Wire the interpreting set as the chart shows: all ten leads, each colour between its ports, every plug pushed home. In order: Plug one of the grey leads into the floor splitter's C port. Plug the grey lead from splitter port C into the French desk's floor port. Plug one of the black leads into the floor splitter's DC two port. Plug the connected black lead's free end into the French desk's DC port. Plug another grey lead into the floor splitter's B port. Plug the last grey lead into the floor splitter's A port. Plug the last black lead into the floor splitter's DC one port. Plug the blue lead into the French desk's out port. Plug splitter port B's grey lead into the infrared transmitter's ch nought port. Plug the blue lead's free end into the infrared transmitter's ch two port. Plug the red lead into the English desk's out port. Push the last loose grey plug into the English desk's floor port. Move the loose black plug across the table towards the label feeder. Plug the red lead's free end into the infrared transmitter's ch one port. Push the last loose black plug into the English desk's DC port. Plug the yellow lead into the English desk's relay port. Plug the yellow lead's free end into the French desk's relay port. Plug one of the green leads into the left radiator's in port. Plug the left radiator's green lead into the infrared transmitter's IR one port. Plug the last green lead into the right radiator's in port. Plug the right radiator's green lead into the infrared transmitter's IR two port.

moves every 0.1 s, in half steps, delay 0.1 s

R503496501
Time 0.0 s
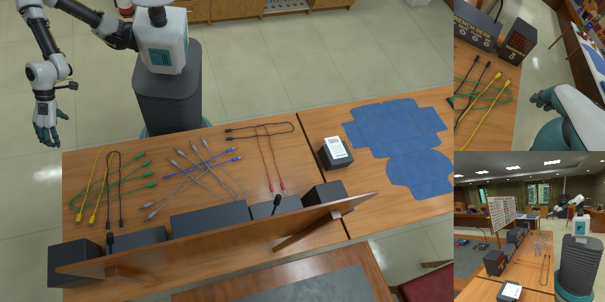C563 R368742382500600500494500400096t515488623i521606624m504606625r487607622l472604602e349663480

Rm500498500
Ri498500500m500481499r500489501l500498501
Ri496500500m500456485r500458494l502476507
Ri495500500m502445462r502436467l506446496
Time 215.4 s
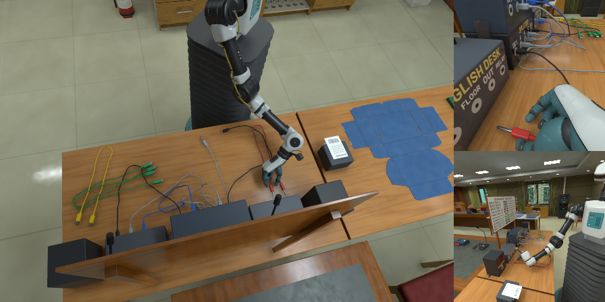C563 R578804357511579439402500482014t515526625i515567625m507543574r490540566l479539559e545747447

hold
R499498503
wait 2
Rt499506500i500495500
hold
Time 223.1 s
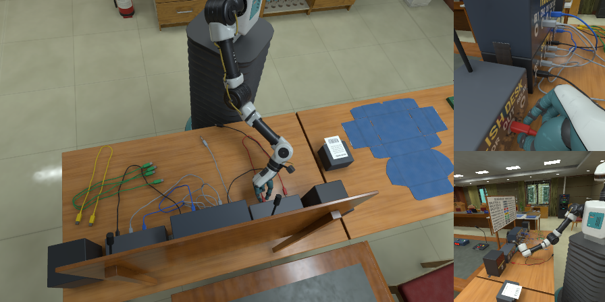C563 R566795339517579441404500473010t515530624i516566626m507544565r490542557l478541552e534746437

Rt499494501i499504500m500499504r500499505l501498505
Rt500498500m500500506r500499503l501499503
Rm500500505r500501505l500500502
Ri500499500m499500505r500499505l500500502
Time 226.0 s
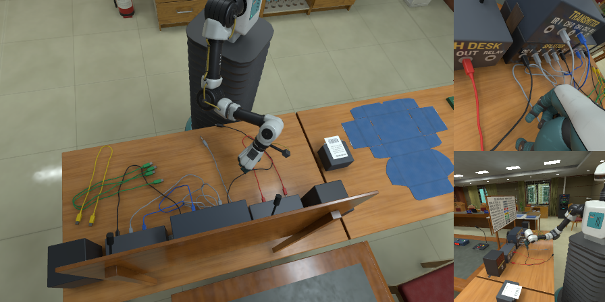C563 R548782369500598518439515423014t515526624i515568626m507543574r490540566l479539559e505747433

R484502509531470506500
R487502509531470506500
R485502510531470503500
R485500510531468503500
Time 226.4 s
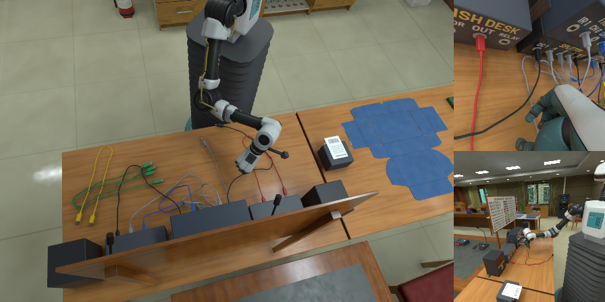C563 R545783372491592537454529416014t515526624i515568626m507543574r490540566l479539559e502744429

R482502510530468502500
R485502510530468500500
R485502510529468498500
R485502510529468498500
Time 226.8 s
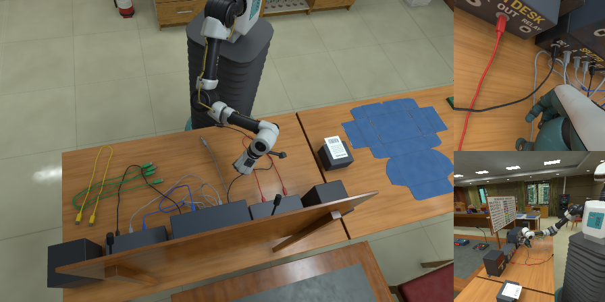C563 R542783374481583552472546416014t515526624i515568626m507543574r490540566l479539559e499740425

R483504511529468498500
R484504513529468495500
R484504513528468494500
R483502511528468494500
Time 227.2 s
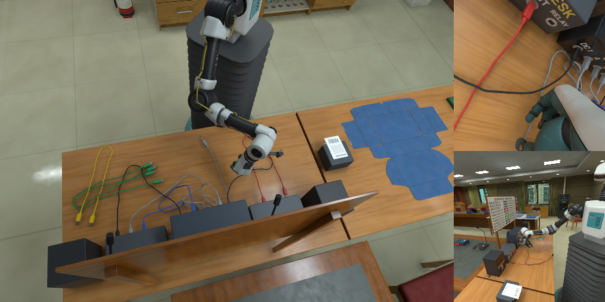C563 R538784376470572563493564423014t515526624i515568626m507543574r490540566l479539559e497738423

R484502513527468492500
R484502513528466489500
R484502513528466489500
R483504514527468487500
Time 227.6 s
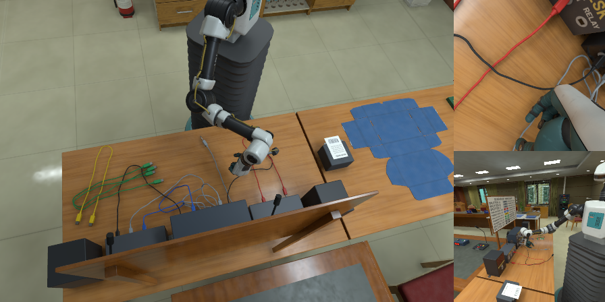C563 R534785379459562567513577437014t515526624i515568626m507543574r490540566l479539559e496735421

R483502514525468487500
R483502514524468485500
R484502516525468484500
R484502516525470484500
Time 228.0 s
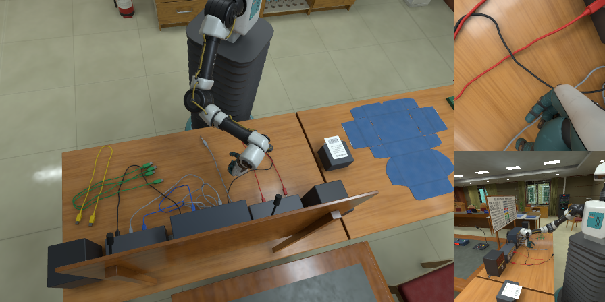C563 R531786381452556568530583453014t515526624i515568626m507543574r490540566l479539559e494733420

R484502516524470482500
R484502516523468480500
R482502517522468479500
R481500515522470477500
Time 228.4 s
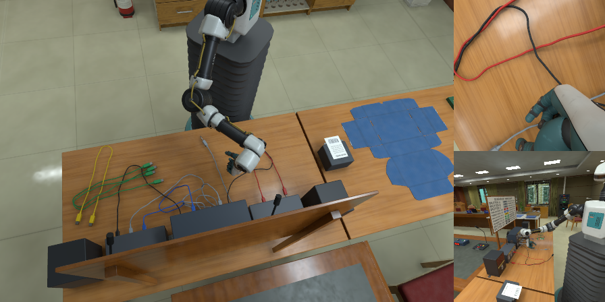C563 R527787384444551565550584477014t515526624i515568626m507543574r490540566l479539559e492732419

R481500515521470475500
R482500517521472475500
R482500517520472473500
R481500515519472472500
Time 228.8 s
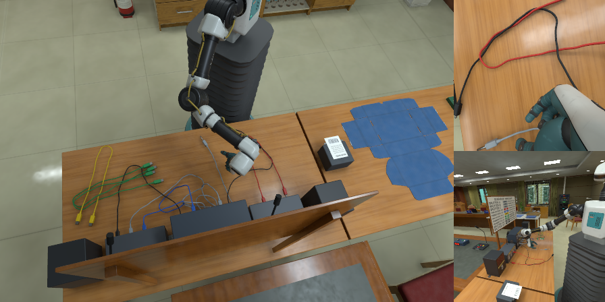C563 R524787386441552561564577496014t515526624i515568626m507543574r490540566l479539559e488729418

R481500515519472472500
R480500518518472470500
R480498518518474470500
R479498516515474469500
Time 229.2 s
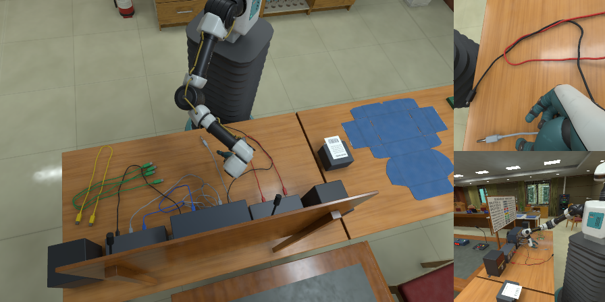C563 R520788388440557557576562518014t515526624i515568626m507543574r490540566l479539559e484726417

R481498515514476467500
R479500516513476466500
R479498516513476466500
R477498517510476465500
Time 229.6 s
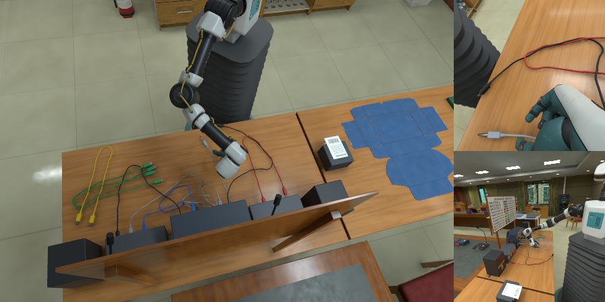C563 R516789391446566552584539538014t515526624i515568626m507543574r490540566l479539559e480723416

R479498516510478465500
R479498516509480463500
R479498516509480463500
R479498516509480466500
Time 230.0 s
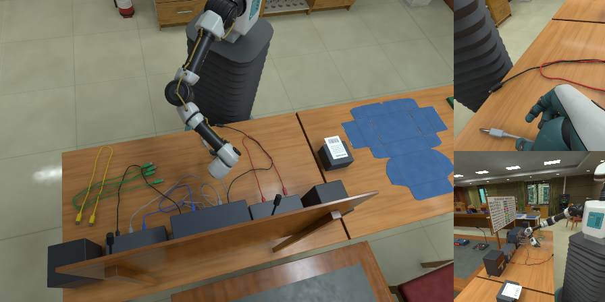C563 R512789393454574550585519550014t515526624i515568626m507543574r490540566l479539559e476718415

R481500515510482467500
R485498510507486476500
R490498508506490481500
R496496505
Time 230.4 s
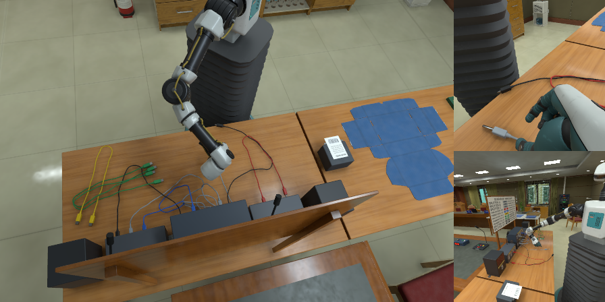C563 R509790395463579549581502559014t515526624i515568626m507543574r490540566l479539559e474717415

hold
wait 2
R492508518500502500500
R482520535500504500500
R470534553500508500500
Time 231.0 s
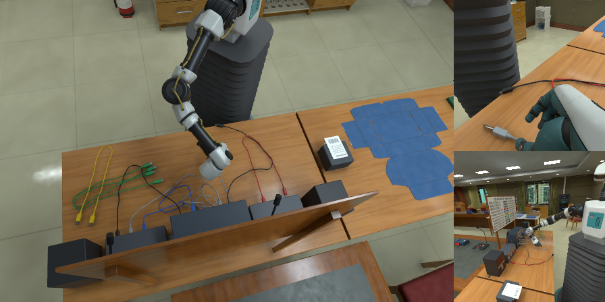C563 R508791397464579550581500559014t515526624i515568626m507543574r490540566l479539559e472716416

R465540560500510500500
R471546550500510500500
R482546535
R493542517500504500500
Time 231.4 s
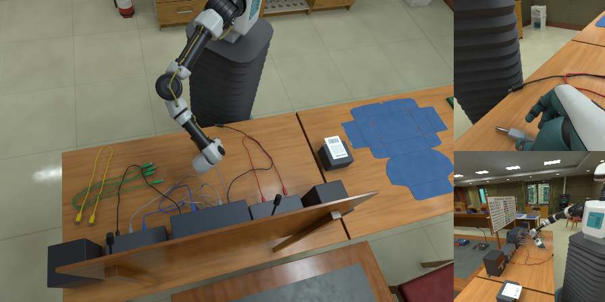C563 R502801407467579552584499554014t515526624i515568626m507543574r490540566l479539559e467716420

R499534507
R501520502
hold
hold
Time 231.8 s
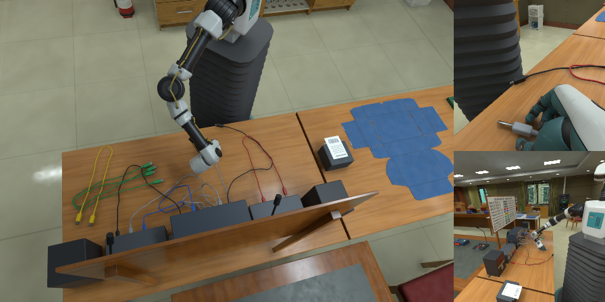C563 R502805408468579553585499553014t516526624i515568626m507543574r490540566l479539559e469721422

Rt499504501i500494500
hold
Rt499505500i500493500
Rt499507499i501493499
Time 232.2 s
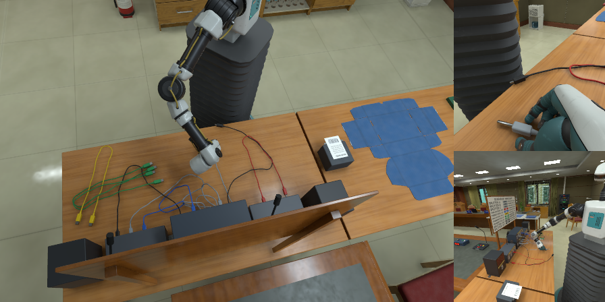C563 R502805407467579552585500553010t516528625i515563626m507543574r490540566l479539559e469721422

Rt499507499i501493499
Ri501493500
Rt499501500i500499500
Rt499506498i501495498m500500499r500500499l500500499
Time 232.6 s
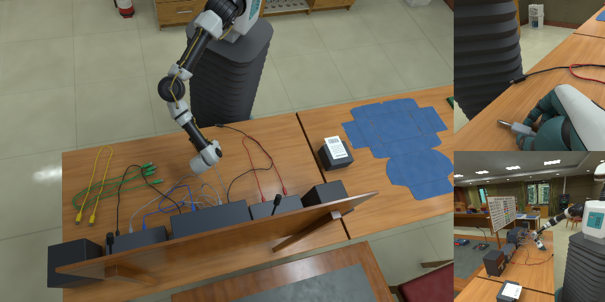C563 R502805407467579552585500553004t517532625i516558626m507543574r490540566l479539559e469721422

Rt499511496i501491496m500500497r500500497l500500497
Rt500513495i502488495l501500497
Rm500500497r500500497
Rt500513496i502488496m500500497r500500497l501501498
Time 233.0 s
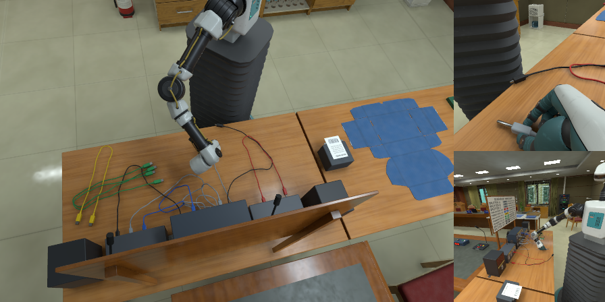C563 R502806407467579552585500553002t517533624i516557625m507543571r490540563l479539557e469721422

Rt499509498i501492498m500500497l501501498
Rt499505499i500495499m500500497r500500497l500500498
Rt499507499i501494498m500500497r500500497l500500498
Rt499508498i501492497m500500497l500500498
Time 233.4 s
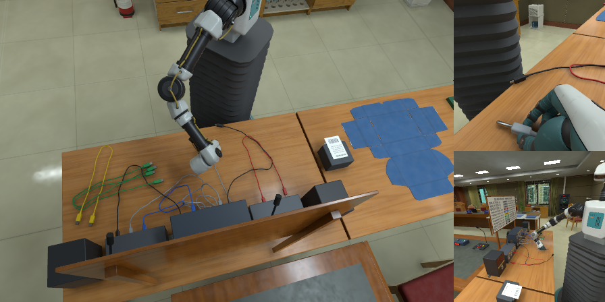C563 R502805407467579552585500553003t516533624i516558626m507544567r490540560l479540554e469721422

R503486501t501515495i503486494m500501498r500501498l500501499
R503464501t501524490i504477489l500501499
R504440498497502504500t503527489i505475488m500501498
R505426497497504506500t502518494i502483493m500501498r500501498l500501498
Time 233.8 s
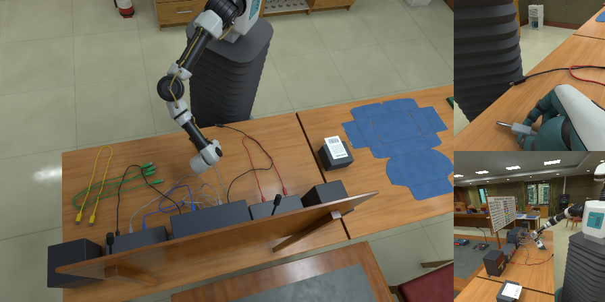C563 R502802407467579552585500553001t516534624i518557625m507545565r490541558l479541553e466714419

R513430495497508515500t502513496i501486495
R525450491496516525500t502515495i502485494m500500499l500501499
R532472487493520533500t503519493i503482492r499501499
R533488484492522536500t502514496i502486495
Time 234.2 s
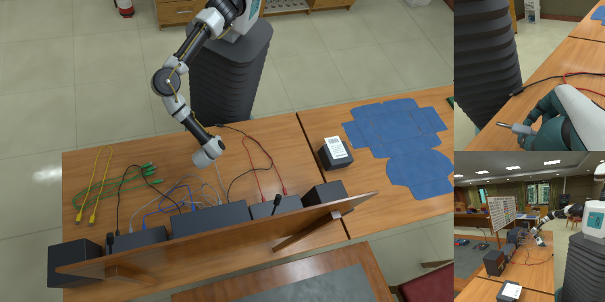C563 R505791406462576552587512547002t515534624i516558625m507545563r490542556l478542551e466700413

R533496484492522536500r499501499
R534498486491524537500
R533498484488524536500r500501500
R533496484488524536500
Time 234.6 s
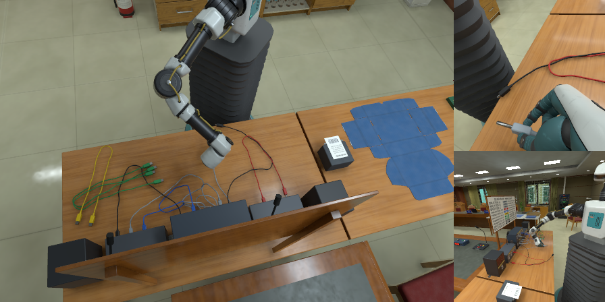C563 R511790402451568555587538531002t516534624i516558625m507545563r490543556l478542551e467706414

R533498484489526534500
R533498484488526532500
R530498484486528533500
R528496485485528531500
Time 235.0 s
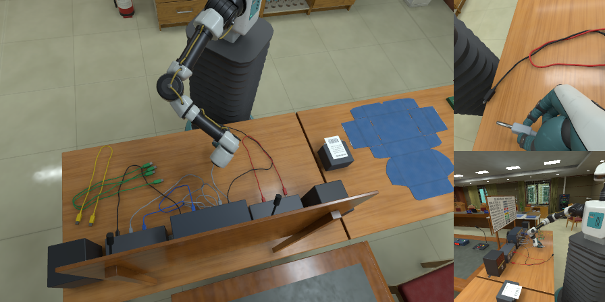C563 R516790399447562558582555515002t516534624i516558625m507545563r490543556l478542551e470714416

R529496486484528529500
R529496486484528529500
R529498486483530527500
R528498485483530527500
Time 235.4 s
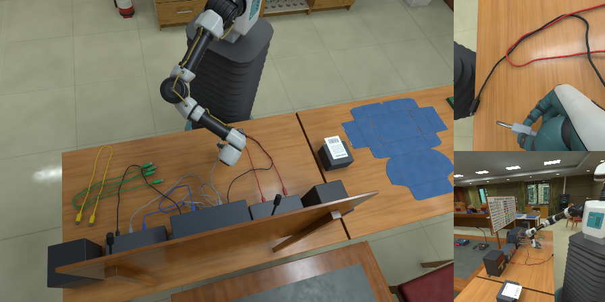C563 R521790397447557562570571494002t516534624i516558625m507545563r490543556l478542551e474720418

R528496485482530526500
R528496485481530524500
R526496486478532523500
R526496486480532522500
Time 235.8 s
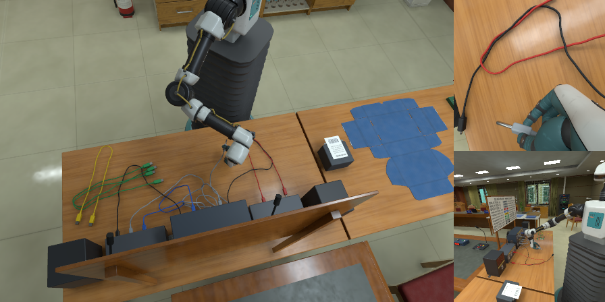C563 R526790393451557566554579472002t516534624i516558625m507545563r490543556l478542551e478726420

R526494486479532520500t503514495
R527496487479532520500
R526496488477534520500
R525496487477534517500t502515495i503484494
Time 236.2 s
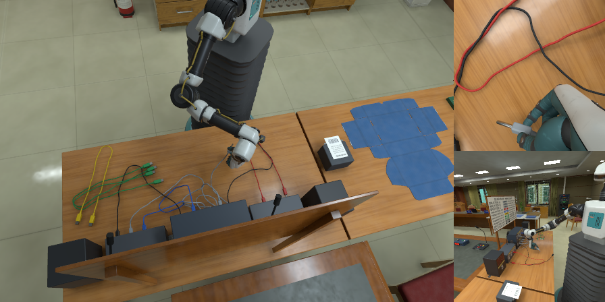C563 R531790391457560568535580452002t517534624i516558625m507545563r490543556l478542551e483731422

R525494487477534517500t501513496i502486495
R526494488476532515500
R526494488475534513500
R526494488475534513500
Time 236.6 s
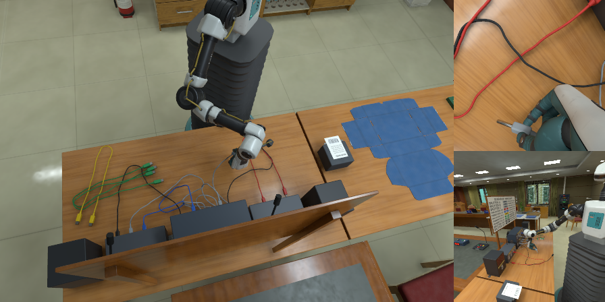C563 R536790388466566567514574434002t517534624i516558625m507545563r490543556l478542551e488736425

R525494487474534512500
R524494489474534512500
R524494489474534510500
R524494489474534507500
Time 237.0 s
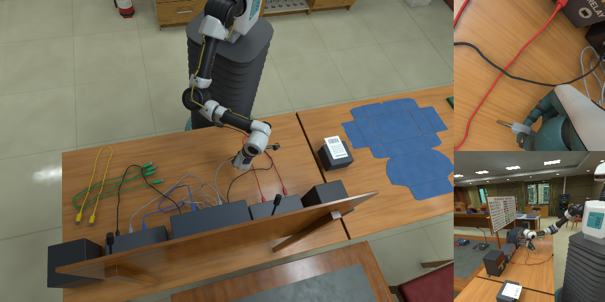C563 R541789385476574562493562422002t517534624i516558625m507545563r490543556l478542551e494741428

R524494489472532506500
R524494489472532506500
R523494492472532504500t501515495i503484494
R525494491471534502500
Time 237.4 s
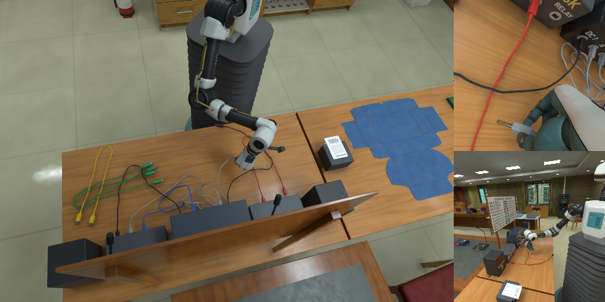C563 R546789382485584552472547416002t517534624i516558625m507545563r490543556l478542551e500745432

R523494492471534502500t501513496i503486495
R523496492470534500500
R523496492470532500500
R523494492470532498500i501485494
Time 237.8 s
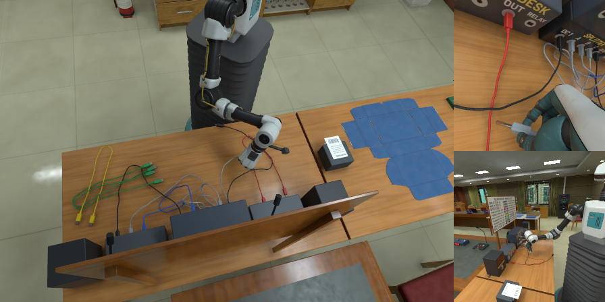C563 R550789380495593538453531417002t517534624i517558626m507545563r490543556l478542551e506749437

R526494493469532497500
R524496494470530496500
R524496494470530496500
R523496492469530494500
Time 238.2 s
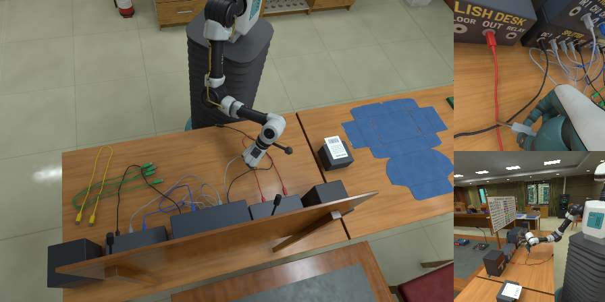C563 R555789377503598519438517424002t517534624i516557625m507545563r490543556l478542551e512752442

R523496492468530492500
R522498495467530490500
R522496495467530490500
R522496495467530490500
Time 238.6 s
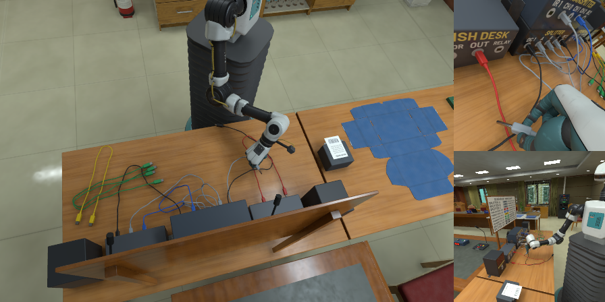C563 R560789374510599497424506435002t517534624i516557625m507545563r490543556l478542551e517754447

R524496494466528489500
R524498494468526488500
R524498494467526486500
R522498495467526486500
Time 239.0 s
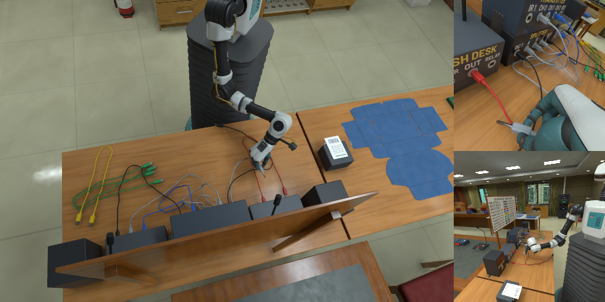C563 R565788372515595472413499451002t517534624i516557625m507545563r490543556l478542551e522756452

R522500495467526486500
R523500492467526486500
R525504479467524486500
R528512464470522487500
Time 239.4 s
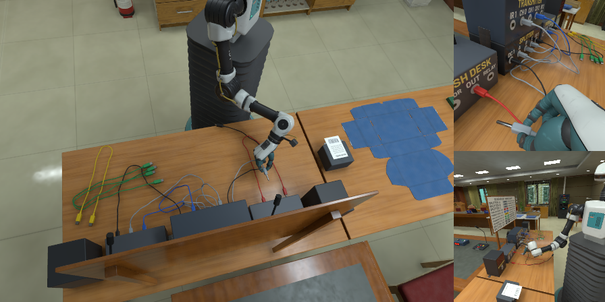C563 R569788369516586452406499465002t517534624i516557625m507545563r490543556l478542551e528756455

R529520448476516490500
R525526438t502516495i503484494
R519524439495504498500t502519493i503481492
R512520448t502522491i504478490
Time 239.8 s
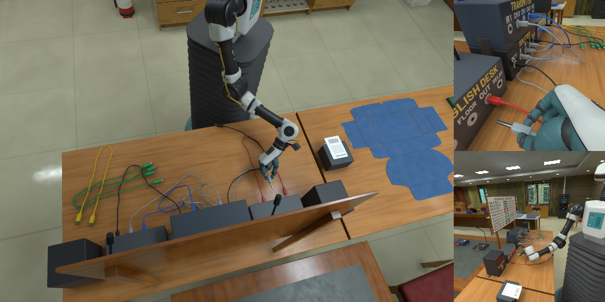C563 R574793359516578440403500474002t517534624i516557625m507545563r490543556l478542551e536751449

R509512466t503525490i505476489
Rt503527488i506473486
Rt503525489i505474487
Rt501517494i503482493m500500499r500500499l500500499
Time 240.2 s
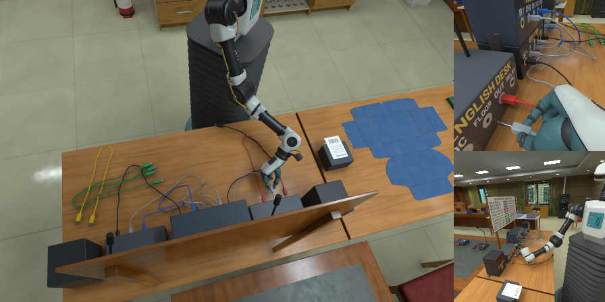C563 R575795352515578440403500475001t517535624i516557625m507545563r490543556l478542551e539749445

Rt501513496i502486495
R500496500
R502496492500496500500l501500500
R505494484499494498500
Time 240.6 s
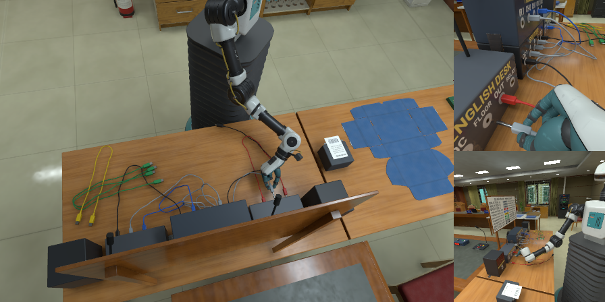C563 R575795352516578440403500475002t517534624i516558625m507545562r490543555l478542550e539749445

R506494481
R505494484
R505496488
R504496491
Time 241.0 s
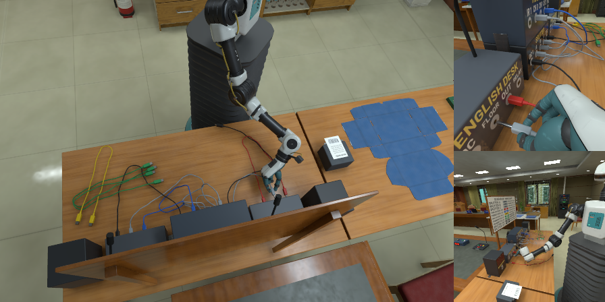C563 R576795348518578440404501472002t517534624i516558625m507545562r490543555l478542550e540747443

R502496495
hold
hold
hold
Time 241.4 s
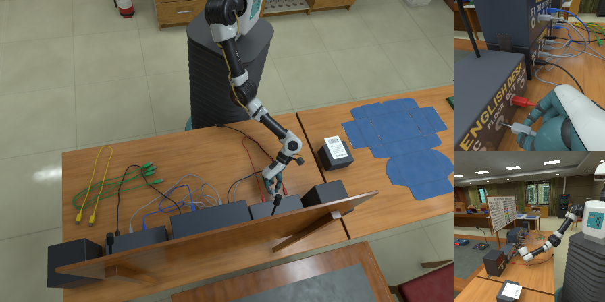C563 R577795347518578440404501472002t517534624i516558625m507545562r490543555l478542550e541746442

R503496496t501516494i503483493m500500501l500500501
R506494490t501517494
R508492486
R508492486
R511492483t502520493i504479491
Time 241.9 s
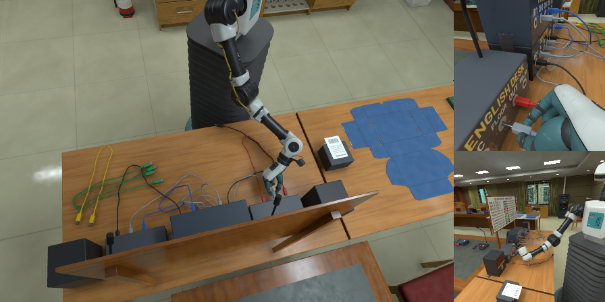C563 R578795346517578440404500473002t516534624i516558625m507545563r490543555l478542551e543745440

R512492480t504524490i505475488
R513492477t505527488i506472486
R513492477t505530486i507468483
R513492474t506533484i508465480
